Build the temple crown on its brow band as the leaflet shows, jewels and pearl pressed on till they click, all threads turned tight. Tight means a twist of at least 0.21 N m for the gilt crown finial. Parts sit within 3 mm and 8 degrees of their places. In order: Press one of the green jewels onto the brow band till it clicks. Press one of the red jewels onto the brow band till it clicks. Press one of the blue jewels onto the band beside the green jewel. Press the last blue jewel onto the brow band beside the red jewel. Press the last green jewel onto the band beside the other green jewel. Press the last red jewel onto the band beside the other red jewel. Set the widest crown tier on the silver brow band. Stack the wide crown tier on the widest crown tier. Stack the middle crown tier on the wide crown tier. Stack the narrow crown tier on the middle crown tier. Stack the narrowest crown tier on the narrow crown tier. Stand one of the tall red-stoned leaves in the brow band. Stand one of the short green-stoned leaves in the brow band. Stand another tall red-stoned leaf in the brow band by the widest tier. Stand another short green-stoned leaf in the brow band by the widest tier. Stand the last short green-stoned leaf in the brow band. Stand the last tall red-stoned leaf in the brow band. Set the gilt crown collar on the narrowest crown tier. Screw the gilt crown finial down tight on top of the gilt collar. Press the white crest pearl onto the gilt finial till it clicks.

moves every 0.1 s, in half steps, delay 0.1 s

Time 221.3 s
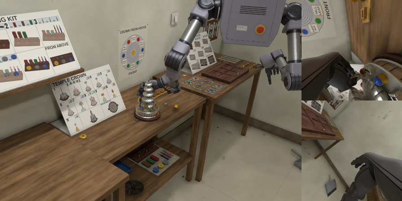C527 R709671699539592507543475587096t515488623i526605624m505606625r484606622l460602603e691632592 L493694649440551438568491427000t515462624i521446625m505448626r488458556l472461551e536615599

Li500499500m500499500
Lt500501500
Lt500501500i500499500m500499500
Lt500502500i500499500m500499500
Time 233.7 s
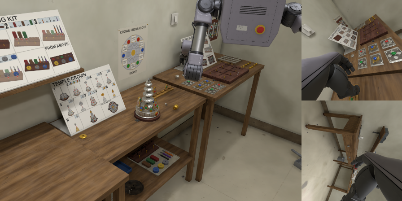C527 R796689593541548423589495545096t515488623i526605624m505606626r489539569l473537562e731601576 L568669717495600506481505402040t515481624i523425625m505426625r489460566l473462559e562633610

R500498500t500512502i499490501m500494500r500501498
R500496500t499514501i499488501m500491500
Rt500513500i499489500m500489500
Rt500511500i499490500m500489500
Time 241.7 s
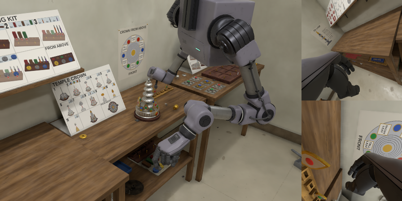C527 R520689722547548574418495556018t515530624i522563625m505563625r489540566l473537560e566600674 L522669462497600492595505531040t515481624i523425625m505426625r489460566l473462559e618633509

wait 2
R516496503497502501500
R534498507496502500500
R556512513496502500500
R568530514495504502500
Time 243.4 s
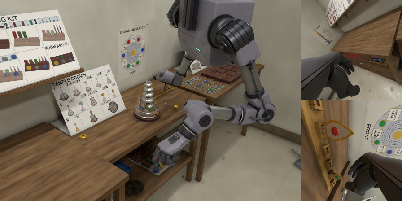C527 R536697725549553569419497559018t515530624i522563625m505563625r489540566l473537560e572601670 L522669462497600492595505531040t515481624i523425625m505426625r489460566l473462559e618633509

hold
R501514503
R504526506500502500500
R505532504
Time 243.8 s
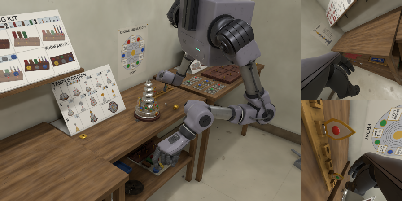C527 R536699726549553569419497559018t515530624i522563625m505563625r489540566l473537560e572602670 L522669462497600492595505531040t515481624i523425625m505426625r489460566l473462559e618633509

R505528504
R503524503
R502518501
R500514500
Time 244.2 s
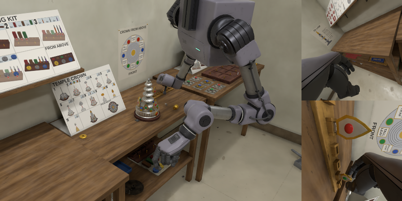C527 R537705727550553569420497560018t515530624i522563625m505563625r489540566l473537560e571608666 L522669462497600492595505531040t515481624i523425625m505426625r489460566l473462559e618633509

R500510500
hold
hold
hold
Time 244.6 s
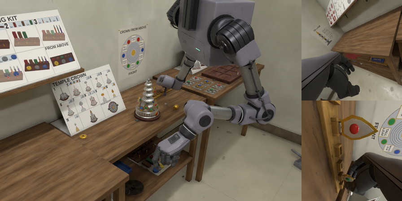C527 R537706727549553569420497560018t515530624i522563625m505563625r489540566l473537560e571610664 L522669462497600492595505531040t515481624i523425625m505426625r489460566l473462559e618633509

Rt500504500i500497500m500496500
Rt500506500i500495500m500495500
Rm500494500
Rt500505500i499495500m500494500
Rt500505500i500495500m500494500
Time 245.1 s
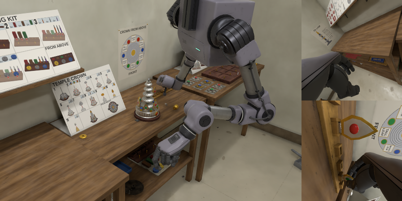C527 R537706727549553569420497560008t515535624i521559625m505558626r489540566l473537560e571610664 L522669462497600492595505531040t515481624i523425625m505426625r489460566l473462559e618633509

Rt500505500i499495500m500494500
Rt500501500i499494500m500498500
Rt501504498i500499499m500498498
Rt501509497i500498498m500496497r500500498l500500498
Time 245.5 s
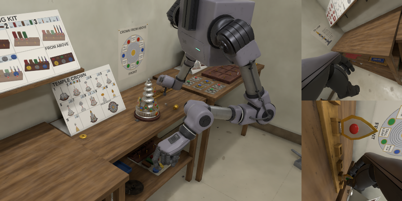C527 R537706727549553569420497560002t515537625i521554626m505554626r489540566l473537560e571610664 L522669462497600492595505531040t515481624i523425625m505426625r489460566l473462559e618633509

Rt502512496i500497498m500495497r500500497
R499486502l500500497
R499464502t501510497r500500497
R498442499500510500500r500500497l500500498
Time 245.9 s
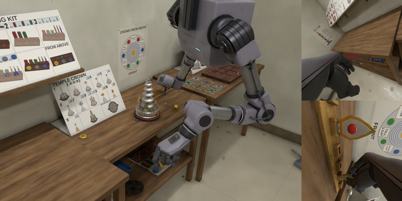C527 R537704727549553569420497560000t515539624i521554625m505553625r489540563l473537557e571609665 L522669462497600492595505531040t515481624i523425625m505426625r489460566l473462559e618633509

R500430491500528500500i500496498l500500498
R501432474498544499500i500495498r500500497l500500498
R504440458498556499500
R504448438498562499500t501509497r500501497l500501498
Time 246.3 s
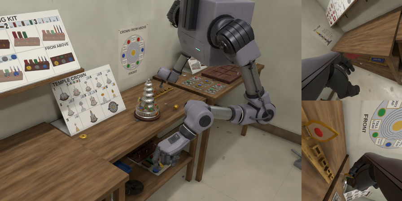C527 R538691723563554556435497576000t515539624i521555625m505553625r489540560l473537555e569597674 L522669462497600492595505531040t515481624i523425625m505426625r489460566l473462559e618633509

R503454422496564498500
R499460411497564497500
R494464400497566497500r500501498l500501498
R486470392497566497500
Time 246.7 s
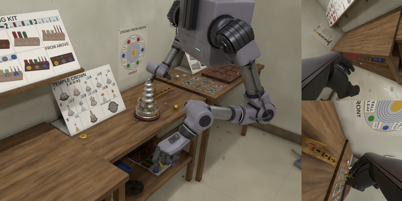C527 R539682705580555522475499597000t515539624i521555625m505553625r488541557l473538553e558590682 L522669462497600492595505531040t515481624i523425625m505426625r489460566l473462559e618633509

R479476389499564497500
R474482389499564497500
R469488386496564498500r500501500l500501499
R464494393496564498500
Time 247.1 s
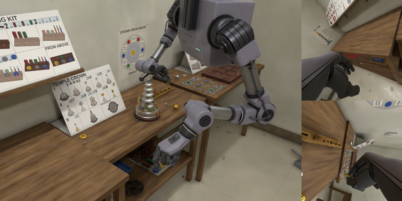C527 R535677680582555484519500598000t515539624i521555625m505553625r488542556l472539551e542588685 L522669462497600492595505531040t515481624i523425625m505426625r489460566l473462559e618633509

R459500397496566498500
R456508405496566500500
R454516415497566501500
R458526430497566501500
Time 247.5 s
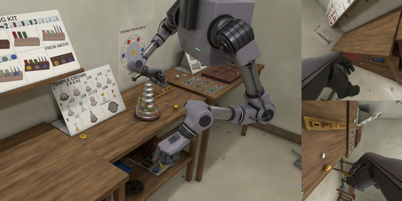C527 R526678658566554448561502580000t515539624i521555625m505553625r488543556l472540551e533590685 L522669462497600492595505531040t515481624i523425625m505426625r489460566l473462559e618633509

R464534446497564501500
R470544460497558501500
R477552474497546501500
R489542486497528501500
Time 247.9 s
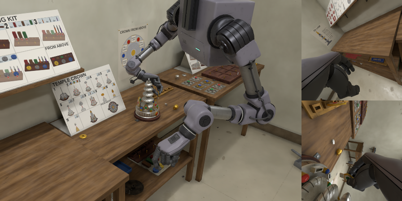C527 R519685646539553425588503548000t515539624i521555625m505553625r488543556l472540551e533597682 L522669462497600492595505531040t515481624i523425625m505426625r489460566l473462559e618633509

R496522494
hold
hold
R500500500
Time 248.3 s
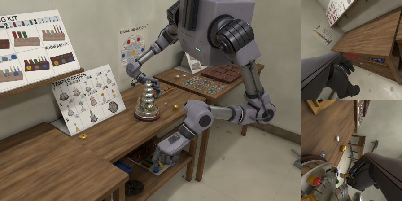C527 R517689645532553421592504540000t515539624i521555625m505553625r488543556l472540551e535602679 L522669462497600492595505531040t515481624i523425625m505426625r489460566l473462559e618633509

R501502498501498503500
R503504497498492508500
R506504496498490510500
R503504497499494506500
R501506498
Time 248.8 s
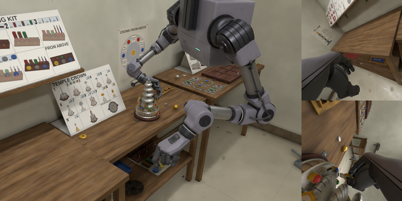C527 R518690645533554422590508544000t515539624i521555625m505553625r488543556l472540551e536602679 L522669462497600492595505531040t515481624i523425625m505426625r489460566l473462559e618633509

R500508500
R500510500
R500510500
R500510500
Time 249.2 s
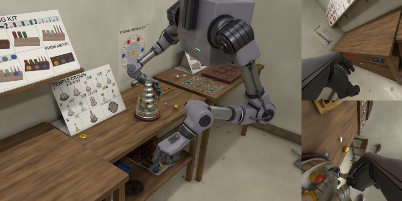C527 R518692644533554423589509545000t515539624i521555625m505553625r488543556l472540551e537604678 L522669462497600492595505531040t515481624i523425625m505426625r489460566l473462559e618633509

R500512500
R498512499
R498510499
R501508498
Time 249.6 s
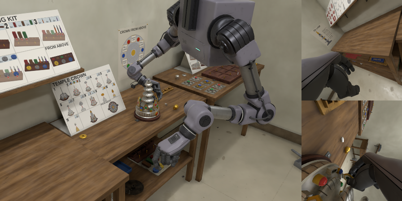C527 R518694645533554423589509545000t515539624i521555625m505553625r488543556l472540551e538606676 L522669462497600492595505531040t515481624i523425625m505426625r489460566l473462559e618633509

R501506498
hold
R500500500
R498500499
